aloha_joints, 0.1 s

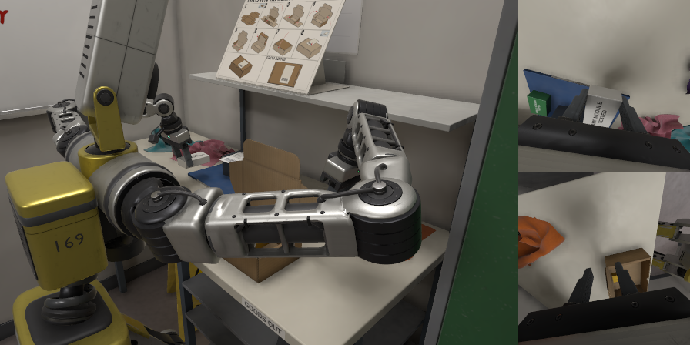R joints 110 59 -95 102 114 -92 -48, 419 -234 178, -4 24 -97, -100 -7 3, 40. L joints 120 87 -114 116 85 -81 32, 400 402 102, 27 1 -96, -5 100 0, 54. Torso joints 315. Base. Camera -152 -672 550, 59 71 -39, 77 -63 0
[2.098, 1.525, -1.996, 2.026, 1.492, -1.418, 0.559, 0.49, 1.919, 1.028, -1.650, 1.786, 1.998, -1.607, -0.842, 0.36, 0.315, 0.000, 0.000, 0.000]

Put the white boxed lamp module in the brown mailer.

[2.099, 1.526, -1.996, 2.028, 1.490, -1.418, 0.559, 0.42, 1.916, 1.021, -1.649, 1.768, 1.996, -1.609, -0.852, 0.36, 0.315, -0.002, 0.000, 0.002]
